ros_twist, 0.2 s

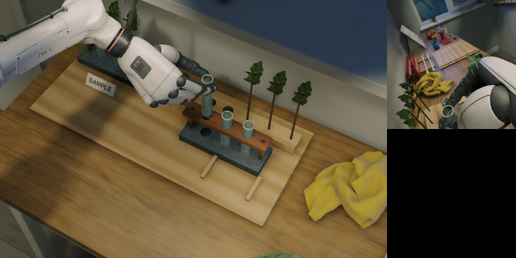R 626 -413 235, 48 -61 -63, -80 -60 -2, 8, tips 21 44 176, 22 85 178, 9 63 89, -14 60 80, -31 59 72. Camera -172 -603 1194, 56 15 -81, 26 -97 0

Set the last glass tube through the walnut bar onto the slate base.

twist: {linear: {x: 0.003, y: 0.003, z: -0.032}, angular: {x: 0.05, y: -0.03, z: 0.00}}
gripper: {position: 0.000}
thumb: {thumb_x: 0.000, thumb_y: 0.000, thumb_z: 0.000}
index: {index_x: 0.000, index_y: 0.000, index_z: 0.000}
middle: {middle_x: 0.000, middle_y: 0.000, middle_z: 0.000}
ring: {ring_x: 0.000, ring_y: 0.000, ring_z: 0.000}
little: {little_x: 0.000, little_y: 0.000, little_z: 0.000}
